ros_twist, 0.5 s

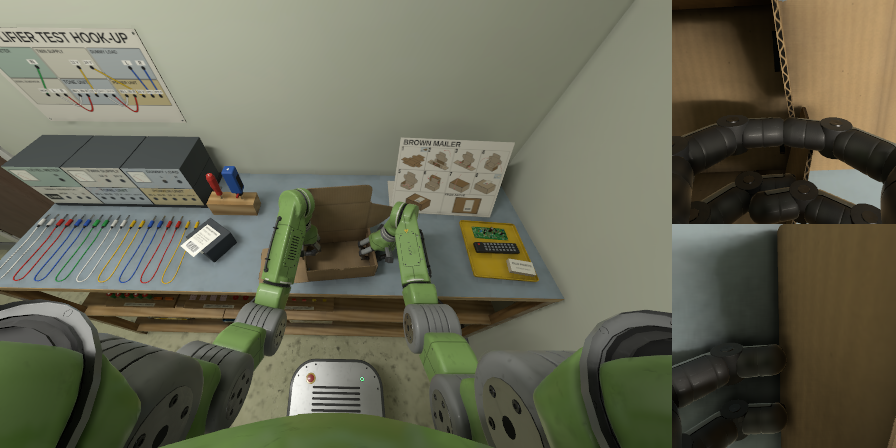R 512 -119 4, -1 29 -96, -12 95 29, 8, tips 19 -6 126, 18 18 127, -18 16 130, -18 -6 124. L 496 114 65, 1 0 -100, -3 100 0, 0, tips 19 4 130, 18 -5 131, -18 2 129, -18 -10 113. Base. Camera 98 4 779, 59 1 -81, 2 -100 0

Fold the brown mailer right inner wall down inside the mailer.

right_twist: {linear: {x: 0.001, y: 0.006, z: 0.014}, angular: {x: -0.33, y: -0.04, z: 0.00}}
right_gripper: {position: 0.006}
right_thumb: {thumb_x: 0.000, thumb_y: -0.001, thumb_z: 0.002}
right_index: {index_x: 0.000, index_y: 0.003, index_z: 0.003}
right_middle: {middle_x: 0.000, middle_y: 0.003, middle_z: 0.003}
right_ring: {ring_x: 0.000, ring_y: 0.000, ring_z: 0.000}
left_twist: {linear: {x: 0.002, y: -0.001, z: -0.001}, angular: {x: 0.00, y: 0.00, z: 0.00}}
left_gripper: {position: 0.000}
left_thumb: {thumb_x: 0.000, thumb_y: 0.000, thumb_z: 0.000}
left_index: {index_x: 0.000, index_y: 0.000, index_z: 0.000}
left_middle: {middle_x: 0.000, middle_y: 0.000, middle_z: -0.002}
left_ring: {ring_x: 0.000, ring_y: 0.000, ring_z: 0.000}
cmd_vel: {linear: {x: 0.000, y: 0.000}, angular: {z: 0.000}}
